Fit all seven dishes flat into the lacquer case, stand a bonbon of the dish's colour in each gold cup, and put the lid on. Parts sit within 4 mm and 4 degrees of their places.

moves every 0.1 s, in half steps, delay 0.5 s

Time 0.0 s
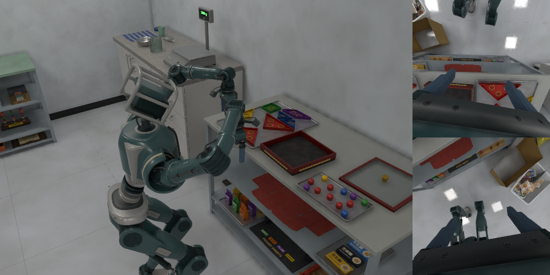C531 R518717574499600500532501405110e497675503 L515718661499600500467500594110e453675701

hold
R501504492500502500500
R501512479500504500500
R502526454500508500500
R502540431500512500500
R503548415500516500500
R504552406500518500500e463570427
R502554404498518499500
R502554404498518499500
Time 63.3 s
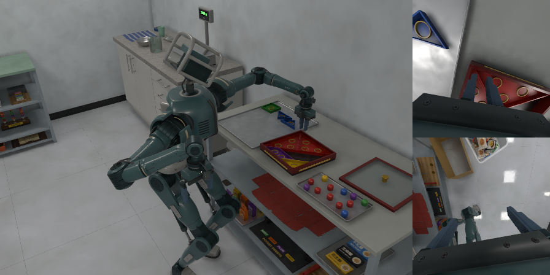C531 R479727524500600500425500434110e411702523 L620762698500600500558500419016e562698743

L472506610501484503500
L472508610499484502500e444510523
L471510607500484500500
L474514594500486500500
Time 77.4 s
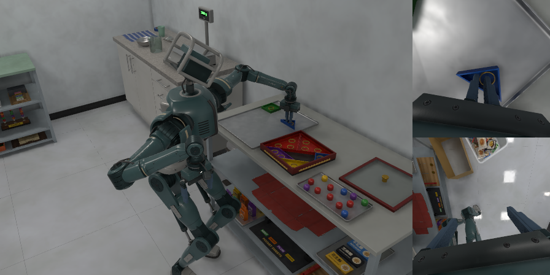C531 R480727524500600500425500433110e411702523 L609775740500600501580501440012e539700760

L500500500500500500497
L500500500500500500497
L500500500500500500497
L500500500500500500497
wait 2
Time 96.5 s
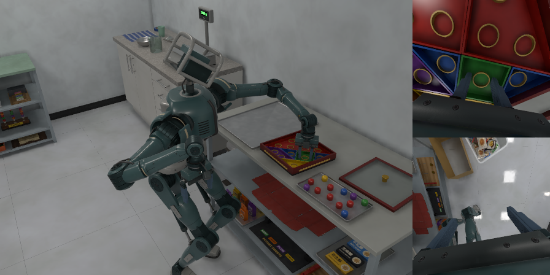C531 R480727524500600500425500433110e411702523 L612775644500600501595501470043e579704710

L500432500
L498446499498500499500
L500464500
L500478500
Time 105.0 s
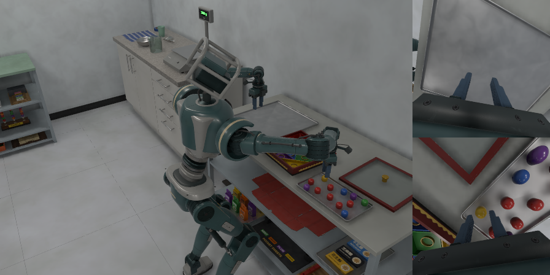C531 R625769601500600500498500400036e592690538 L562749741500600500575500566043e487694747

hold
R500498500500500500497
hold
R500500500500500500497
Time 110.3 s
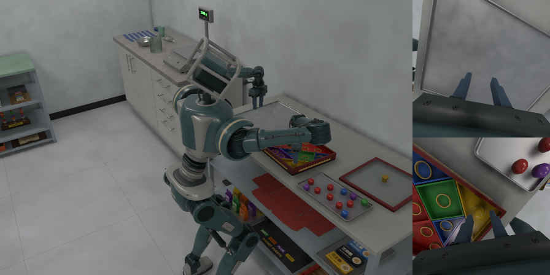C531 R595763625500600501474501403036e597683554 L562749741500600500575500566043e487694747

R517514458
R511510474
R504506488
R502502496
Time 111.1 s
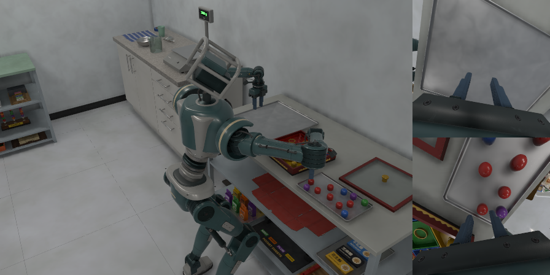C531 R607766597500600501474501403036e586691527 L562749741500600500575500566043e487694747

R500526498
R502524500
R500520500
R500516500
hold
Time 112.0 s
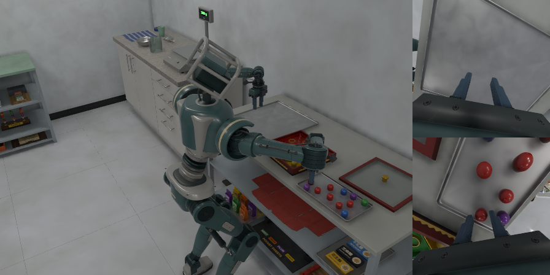C531 R607772596500600500474500403036e587692528 L562749741500600500575500566043e487694747

hold
R500500500500500500497
hold
R500500500500500500497
hold
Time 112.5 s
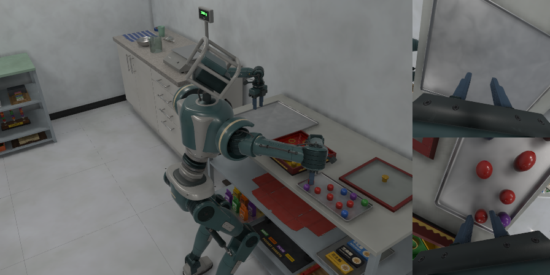C531 R607773596500600500474500403036e587693528 L562749741500600500575500566043e487694747

R500500500500500500497
hold
hold
hold
hold
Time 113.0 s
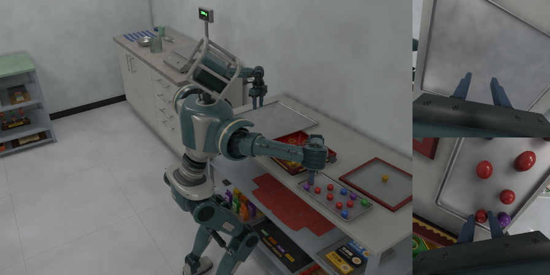C531 R608773596500600500474500403028e587693528 L562749741500600500575500566043e487694747

R500484500
R500466502
R500444504
R500436512500502500500
R499448538500506500500e515474530
R498468568500508502500e532468559
R497484594500512500500e544470587
R495494610500514500500e545478603
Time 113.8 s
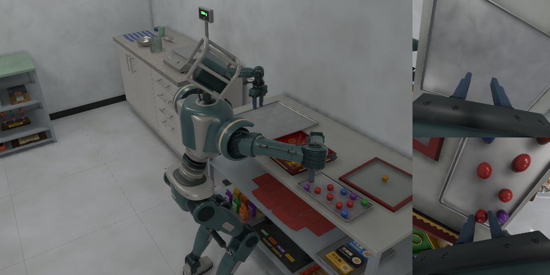C531 R607766596501600500474501403028e586691527 L562749741500600500575500566043e487694747

R495500616500514500500e541486613
R495500616502514500500e531490613
R495498616502514500500e523494613
R495498616502514500500e515498610
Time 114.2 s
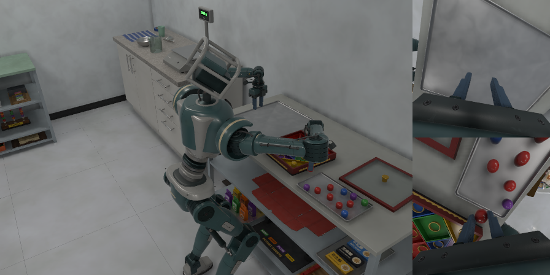C531 R607759609500600500469500405028e591686538 L562749741500600500575500566043e487694747

R495498616502512498500e507502610
R495500614502514498500e499506610
R497498614500514500500e491510610
R497498614500514500500e483514610
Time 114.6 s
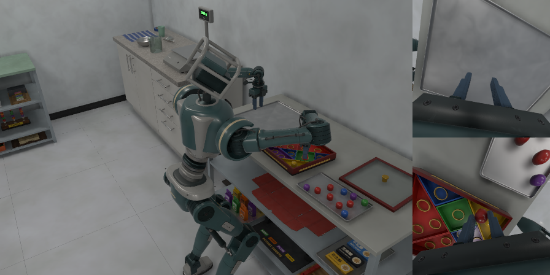C531 R606758632500600500459500409028e598683561 L562749741500600500575500566043e487694747

R495500614502514498500e475516609
R495506608502512498500e467518605
R497512592502510500500e467528593
R498518574500508500500e466528575
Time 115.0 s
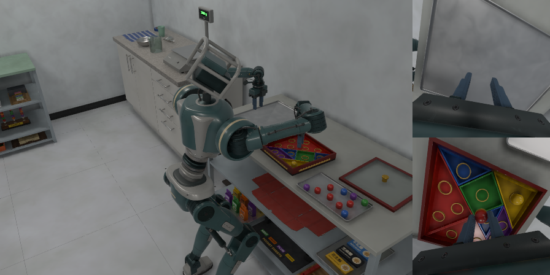C531 R605758653500600500451500413028e599684579 L562749741500600500575500566043e487694747

R501516550500506498500e473522551
R499510530502504498500
R502504514
R502502504
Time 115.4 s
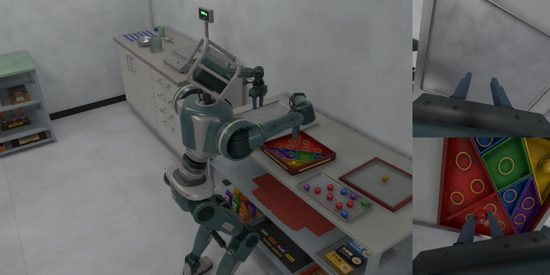C531 R604759677500600500443500418028e594687602 L562749741500600500575500566043e487694747

hold
hold
R498510500
R496520502
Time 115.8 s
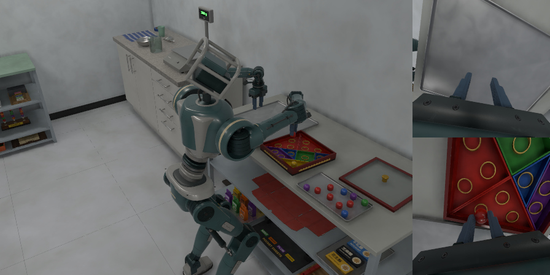C531 R604762686500600500440500420028e588692614 L562749741500600500575500566043e487694747

R496528502
R500528502
R500524500
R500518500
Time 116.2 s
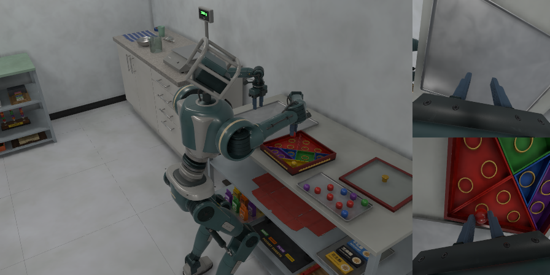C531 R604762686500600501440500420028e588693614 L562749741500600500575500566043e487694747

R500512500
R500510500
hold
hold
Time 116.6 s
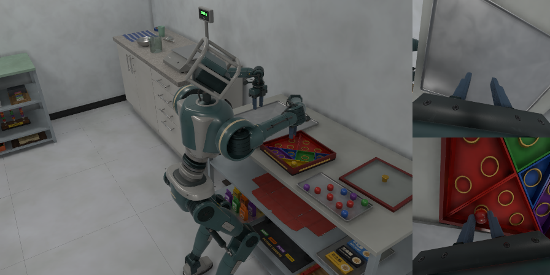C531 R603768687500600500440500420028e588696615 L562749741500600500575500566043e487694747

hold
R500500500500500500508
hold
hold
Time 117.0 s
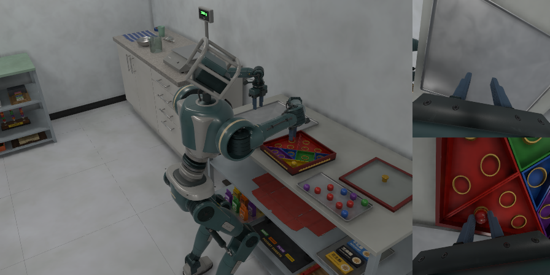C531 R603770687500600500440500420028e588697616 L562749741500600500575500566043e487694747

hold
R500490500
R500474500
R500460488
R499458468
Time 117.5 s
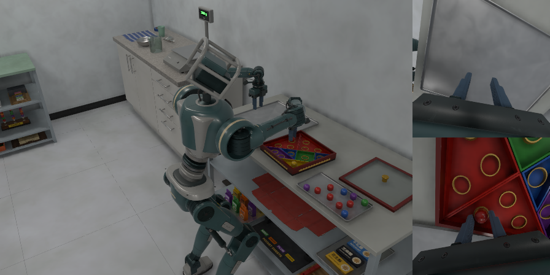C531 R603770687500600500440500420036e588697616 L562749741500600500575500566043e487694747

R498468438
R499484410
R497496390
R497502384
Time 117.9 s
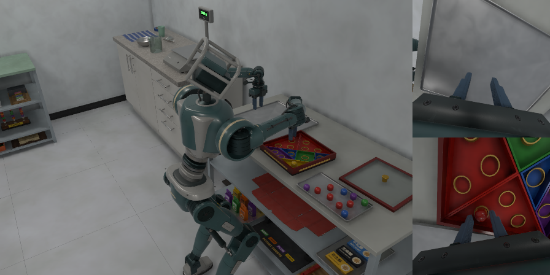C531 R603767687500600501440500420036e588694614 L562749741500600500575500566043e487694747

R495502382
R497502382e513478390
R497502382
R497502382
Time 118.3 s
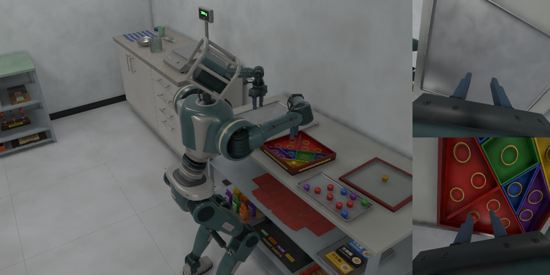C531 R603761672500600501440501420036e596687597 L562749741500600500575500566043e487694747

R495502382
R495502382
R497502382
R497502380
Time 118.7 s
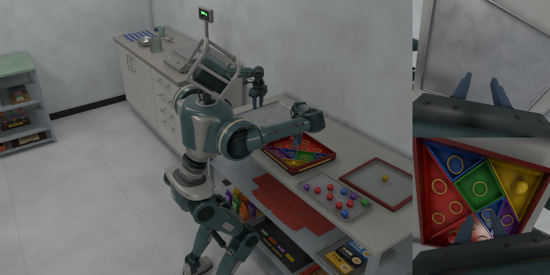C531 R602761648500600501440501420036e599683573 L562749741500600500575500566043e487694747

R497502382e453514391
R495506384e445530394
R495512394498500502500e441544398
R497518408
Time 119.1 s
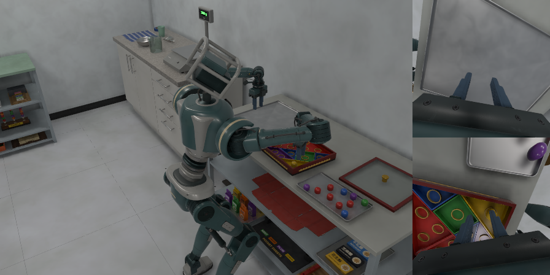C531 R601762626500600501440501420036e597683555 L562749741500600500575500566043e487694747

R498518432
R497516456
R499510476
R500504490
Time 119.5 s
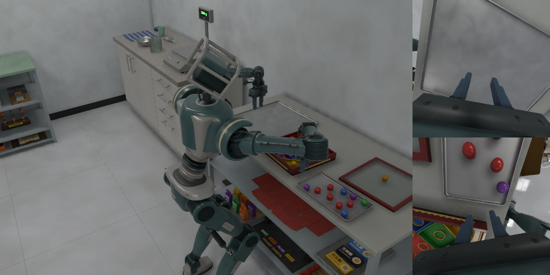C531 R600762602501600501440501420036e587687530 L562749741500600500575500566043e487694747

hold
hold
R500508502
R500516502
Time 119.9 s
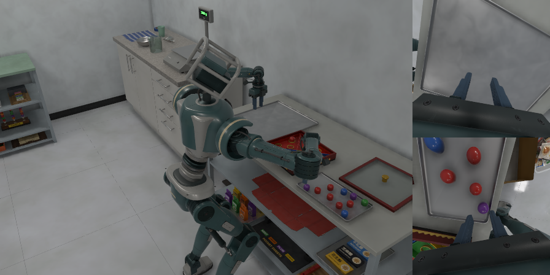C531 R600766587500600501440501420036e578695517 L562749741500600500575500566043e487694747

R500522500
R500524500e504512502
R500522500
R500516500
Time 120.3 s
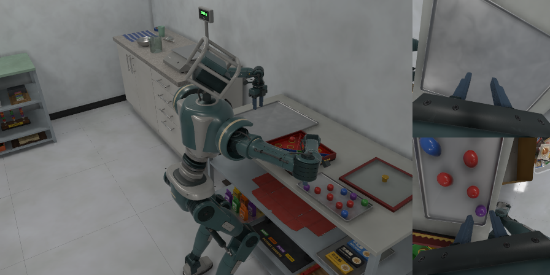C531 R600767586500600501440500420036e577695516 L562749741500600500575500566043e487694747

hold
R500502500
hold
R500500500498500500497
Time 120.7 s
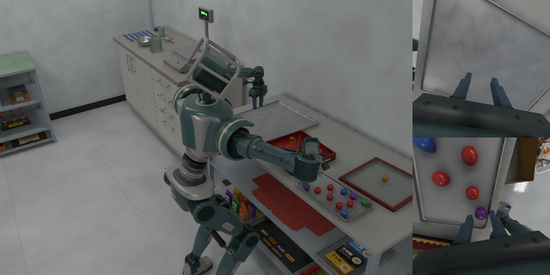C531 R600771586500600501440500420036e578697517 L562749741500600500575500566043e487694747

hold
hold
hold
hold
hold
